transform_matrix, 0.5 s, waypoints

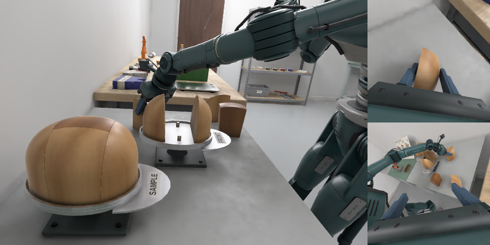R 299 -202 373, 30 77 -56, 77 -54 -34, 110. L 670 105 72, 50 -30 -81, -51 -86 0, 54. Base. Camera 366 857 326, 21 -92 -34, -97 -25 7
right matrix: 0.564 0.769 0.301 0.299 0.329 -0.544 0.772 -0.202 0.757 -0.336 -0.560 0.373; gripper: 0.110
left matrix: 0.695 -0.514 0.503 0.670 -0.415 -0.858 -0.303 0.105 0.588 0.002 -0.809 0.072; gripper: 0.054
base: 0.000 0.000 0.000

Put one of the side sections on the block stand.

left matrix: 0.695 -0.514 0.504 0.670 -0.415 -0.858 -0.302 0.105 0.588 0.001 -0.809 0.087; gripper: 0.044
